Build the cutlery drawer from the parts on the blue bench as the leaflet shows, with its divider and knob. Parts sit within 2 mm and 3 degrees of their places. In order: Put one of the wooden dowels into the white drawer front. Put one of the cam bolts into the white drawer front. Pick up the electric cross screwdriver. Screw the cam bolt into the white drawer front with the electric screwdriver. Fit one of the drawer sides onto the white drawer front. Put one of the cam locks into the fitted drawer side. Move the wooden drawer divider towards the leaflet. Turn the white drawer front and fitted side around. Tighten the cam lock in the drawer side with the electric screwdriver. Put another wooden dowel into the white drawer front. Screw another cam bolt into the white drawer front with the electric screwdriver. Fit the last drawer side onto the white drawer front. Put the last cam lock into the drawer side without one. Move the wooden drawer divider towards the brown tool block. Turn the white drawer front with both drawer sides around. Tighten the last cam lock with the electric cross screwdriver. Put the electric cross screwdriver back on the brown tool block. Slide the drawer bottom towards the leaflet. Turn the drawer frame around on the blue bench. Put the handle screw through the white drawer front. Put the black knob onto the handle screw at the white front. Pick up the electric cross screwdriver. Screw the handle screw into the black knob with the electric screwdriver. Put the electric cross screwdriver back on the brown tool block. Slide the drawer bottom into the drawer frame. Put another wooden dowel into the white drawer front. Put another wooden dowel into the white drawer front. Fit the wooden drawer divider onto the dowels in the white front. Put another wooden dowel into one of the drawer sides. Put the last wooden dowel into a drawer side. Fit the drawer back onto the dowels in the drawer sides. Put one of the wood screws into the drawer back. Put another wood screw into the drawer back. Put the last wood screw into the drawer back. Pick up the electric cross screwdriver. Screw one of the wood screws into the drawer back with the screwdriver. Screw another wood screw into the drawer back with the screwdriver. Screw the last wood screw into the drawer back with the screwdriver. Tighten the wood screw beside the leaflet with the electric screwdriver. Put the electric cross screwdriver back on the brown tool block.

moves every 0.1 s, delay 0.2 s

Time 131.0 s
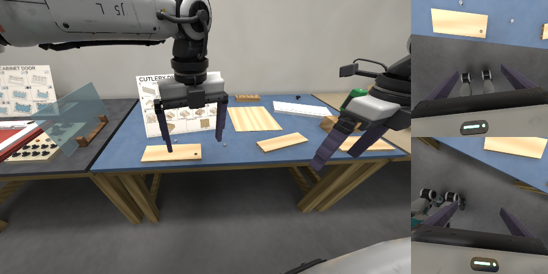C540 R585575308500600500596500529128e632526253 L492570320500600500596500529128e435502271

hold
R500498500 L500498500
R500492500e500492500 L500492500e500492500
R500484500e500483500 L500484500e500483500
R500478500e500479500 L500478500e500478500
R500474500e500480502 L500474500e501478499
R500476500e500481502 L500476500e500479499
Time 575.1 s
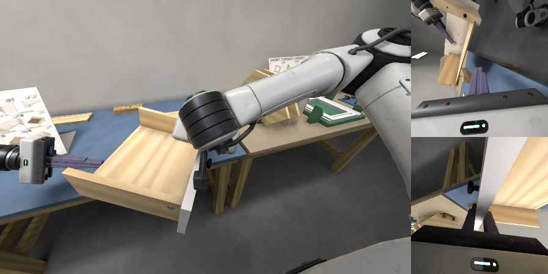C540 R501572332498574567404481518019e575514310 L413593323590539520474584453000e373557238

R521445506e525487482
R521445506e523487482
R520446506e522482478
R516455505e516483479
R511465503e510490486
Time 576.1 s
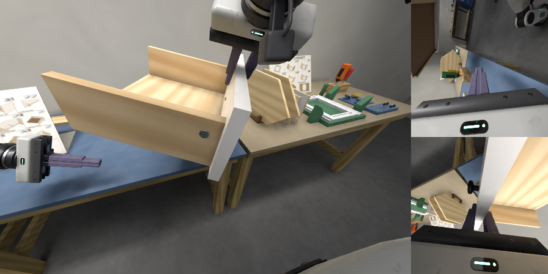C540 R517532337499573568404481519019e591502297 L413592323590539520474584453000e373557238

R499496498499500505500
hold
B502500500
B504500500
B505500500
B506500500
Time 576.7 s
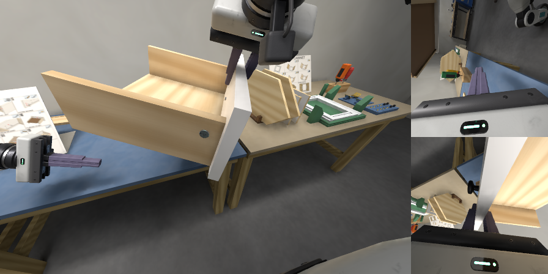C540 R517532337498573568404480519019e591502297 L413592323590539520473584453000e373557238

L500499499 B508500500
R499497498499500505500 B509500500
B509500500
B509500500
B510500500
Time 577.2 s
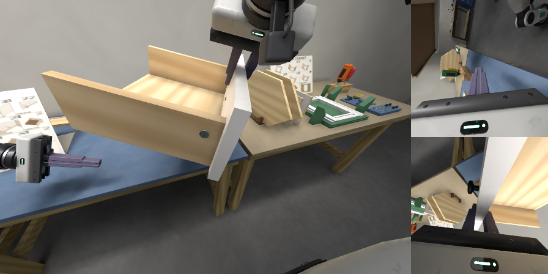C540 R517533337498573568404479519019e591502297 L413592323590539520474584453000e373557238

B510500500
B510500500
R499496498 B510500500
B509500500
B508500500
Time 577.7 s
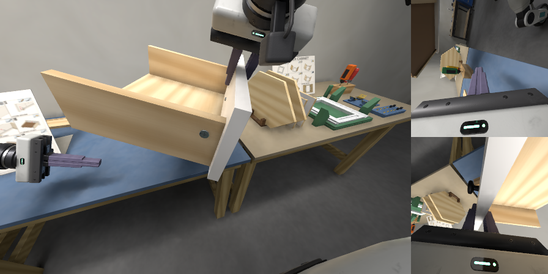C540 R517533337498573568404480519019e591502298 L413592323590539520473584453000e373557238

B507500500
B506500500
B504500500
B503500500
hold
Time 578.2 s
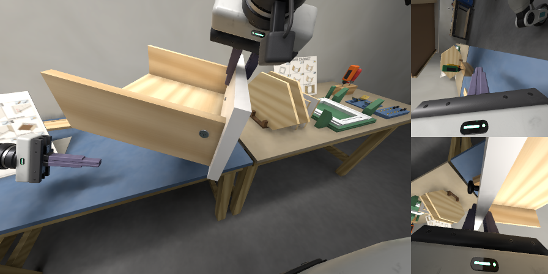C540 R517533337498573568404480519019e591502297 L413592323590539520474584453000e373557238

hold
hold
hold
B501500500
B502500500
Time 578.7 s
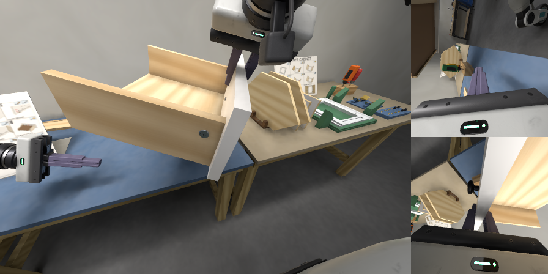C540 R517533337498573568404479519019e591502297 L413592323590539520474584453000e373557238

B502500500
B502500500
B503500500
B503500500
B503500500
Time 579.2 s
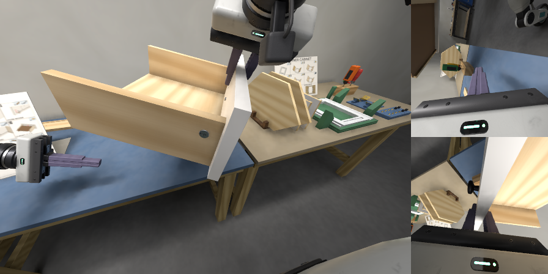C540 R517533337498573568404479519019e591502297 L413592323590539520473584453000e373557238

B503500500
B504500500
B504500500
B504500500
B505500500
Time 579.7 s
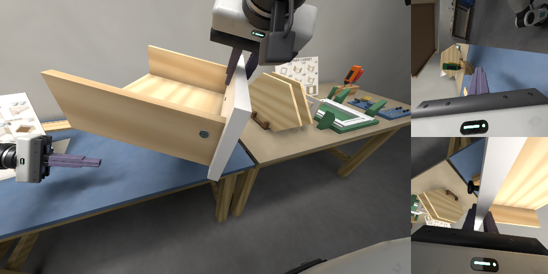C540 R517533337498573568404479519019e591502297 L413592323590539520474584453000e373557238

B505500500
B505500500
B505500500
B505500500
B505500500
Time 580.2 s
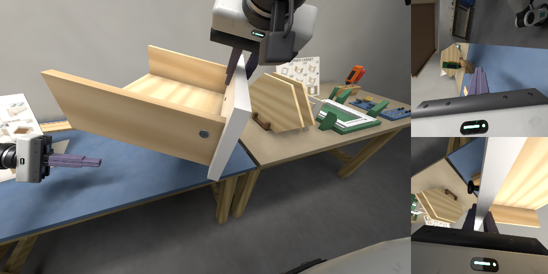C540 R517533337498573568404479519019e591502297 L413592323590539520474584453000e373557238

B505500500
B505500500
B505500500
B506500500
B506500500
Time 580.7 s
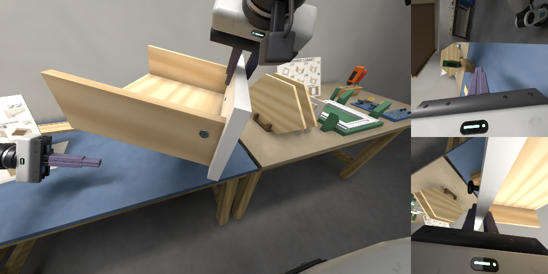C540 R517533337498573568404479519019e591502297 L413592323590539520474584453000e373557238

B505500500
B505500500
B505500500
B505500500
B505500500
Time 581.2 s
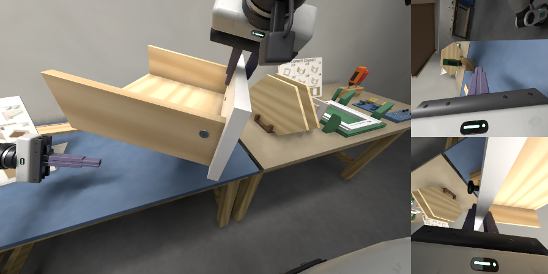C540 R517533337498573568404479519019e591502297 L413592323590539520474584453000e373557238

B505500500
B505500500
B504500500
B504500500
B504500500
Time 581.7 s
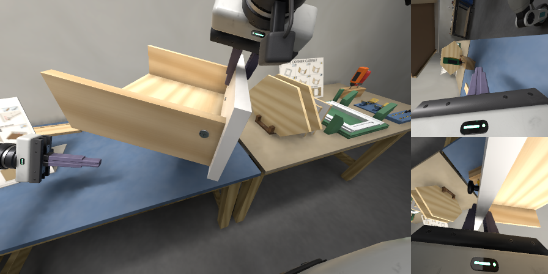C540 R517533337498573568404479519019e591502297 L413592323590539520474584453000e373557238

B504500500
B503500500
B503500500
B503500500
hold
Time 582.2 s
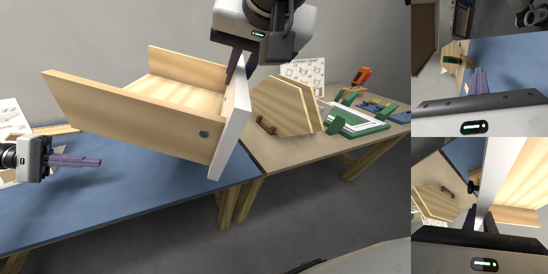C540 R517533337498573568404479519019e591502297 L413592323590539520473584453000e373557238

B502500500
hold
B502500500
hold
hold
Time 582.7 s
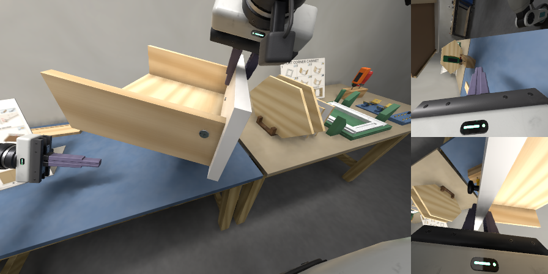C540 R517533337498573568404479519019e591502297 L413592323590539520474584453000e373557238

hold
B501500500
B502500500
B503500500
B505500500
B506500500
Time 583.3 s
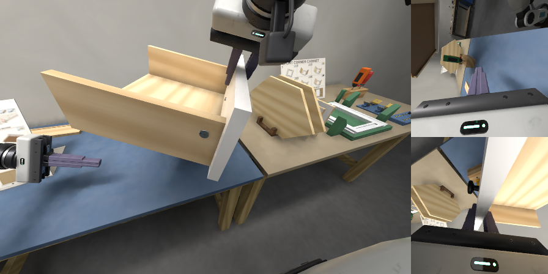C540 R517533337498573568404479519019e591502297 L413592323590539520474584453000e373557238

B507500500
B508500500
B509500500
B510500500
B510500500
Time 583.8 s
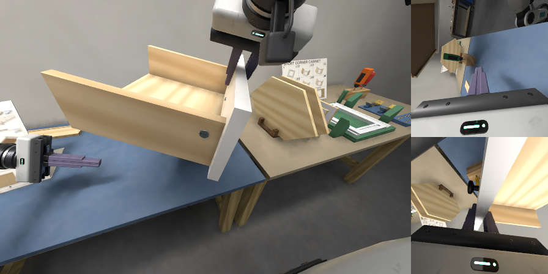C540 R517533337498573568404479519019e591502297 L413592323590539520474584453000e373557238

B510500500
B510500500
B510500500
B509500500
B508500500
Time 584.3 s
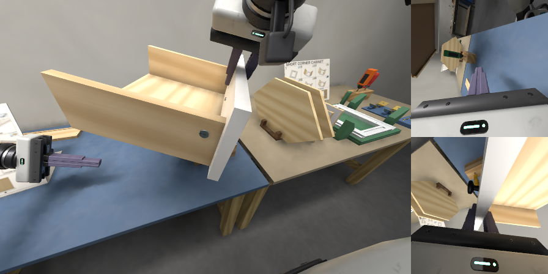C540 R517533337498573568404479519019e591502297 L413592323590539520474584453000e373557238

B507500501
B506500501
B505500500
B504500499
hold
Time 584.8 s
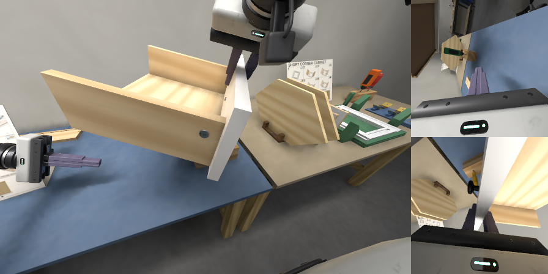C540 R517533337498573568404480519019e591502297 L413592323590539520474584453000e373557238

hold
hold
B501500500
hold
B502500500
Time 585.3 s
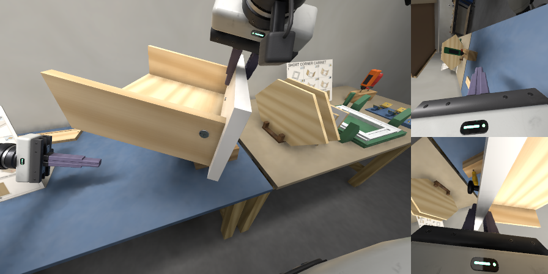C540 R517533337498573568404479519019e591502297 L413592323590539520473584453000e373557238

B502500500
B503500500
B503500500
B503500500
B503500500
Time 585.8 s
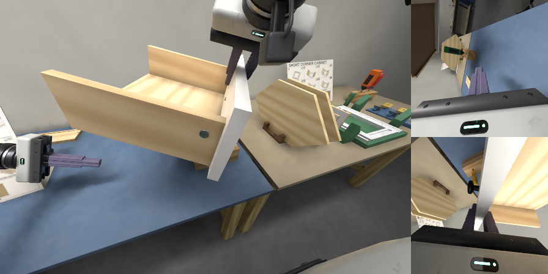C540 R517533337498573568404479519019e591502297 L413592323590539520474584453000e373557238

B504500500
B504500500
B504500500
B504500501
B505500501
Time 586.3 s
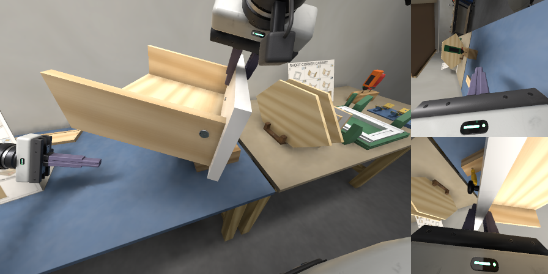C540 R517533337498573568404479519019e591502297 L413592323590539520474584453000e373557238

B505500500
B505500499
B505500500
B505500500
B505500500
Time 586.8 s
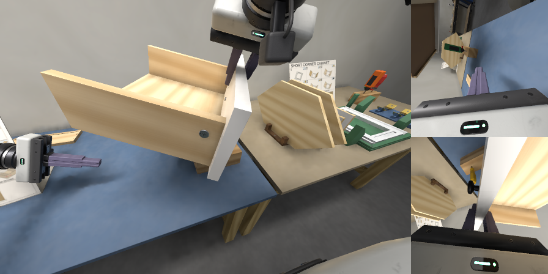C540 R517533337498573568404479519019e591502297 L413592323590539520473584453000e373557238

B505500500
B506500500
B506500500
B505500500
B505500500
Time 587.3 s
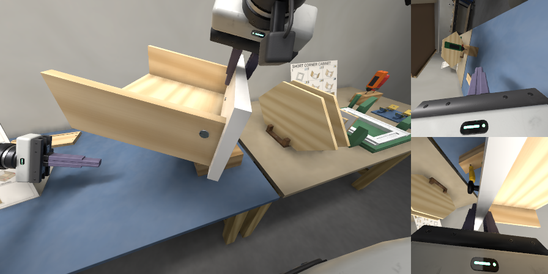C540 R517533337498573568404479519019e591502297 L413592323590539520474584453000e373557238

B505500500
B505500500
B505500500
B504500500
B504500500
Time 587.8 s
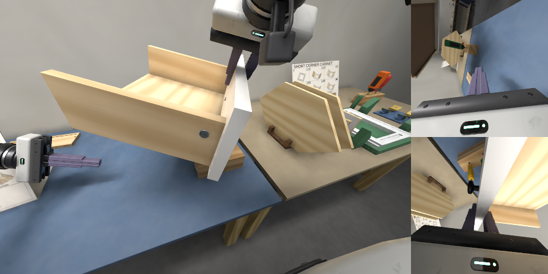C540 R517533337498573568404479519019e591502297 L413592323590539520474584453000e373557238

B504500500
B504500500
B503500500
B503500500
B503500500
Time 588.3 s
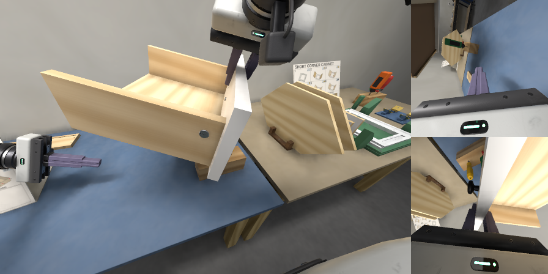C540 R517533337498573568404479519019e591502297 L413592323590539520474584453000e373557238

B503500500
hold
B501500500
hold
B501500500
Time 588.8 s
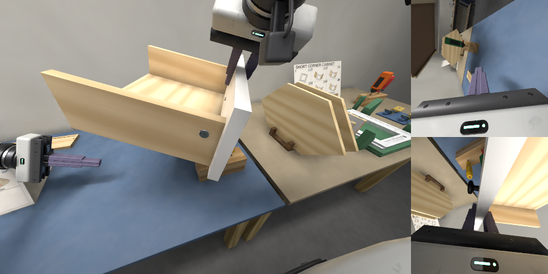C540 R517533337498573568404479519019e591502297 L413592323590539520474584453000e373557238

hold
hold
hold
R500496498 L500488499
L500474499
L500462499
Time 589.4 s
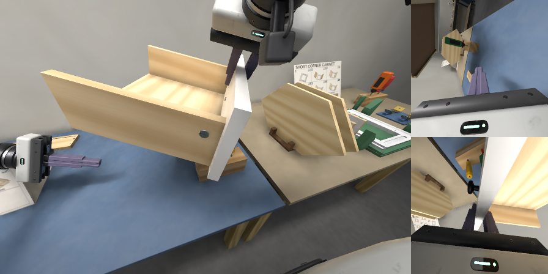C540 R517533337498573568404480519019e591502297 L413592323590539520474584453000e373556237

L500455499
L500452499
L500453500
L500462499
L501473499
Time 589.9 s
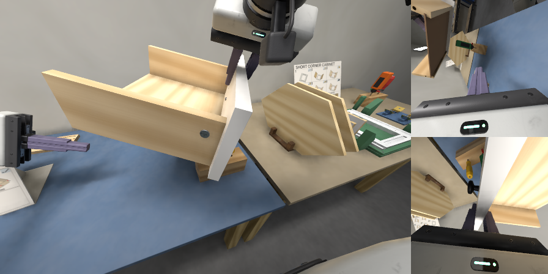C540 R517533337498573568404480519019e591502297 L413569323590540520473584453000e371547237

L501486499
L500495500
hold
hold
R493493510499497503500
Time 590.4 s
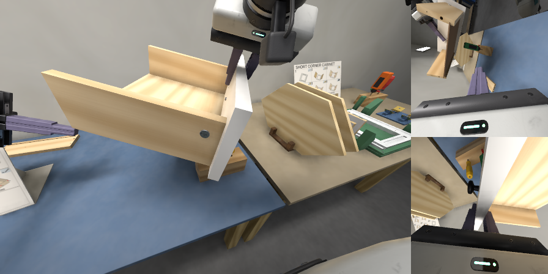C540 R517533337498573568404479519019e591502297 L413560323590540520473584453000e372545238

R487488522499495503500
R482486531499494503500
R480484535499493503500 L500500499
R479483535499492502500
R479482535500492502500
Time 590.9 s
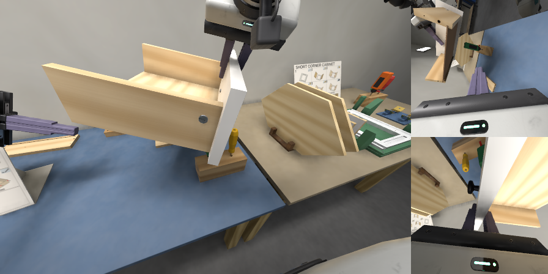C540 R512529348494574567402482511019e586503300 L413560323590539520473584453000e372545238

R478483535500492503500
R478482536500492503500
R478482536500492502500e472495506
R477485534500491502500e470496505
R472493528500490502500e471501507
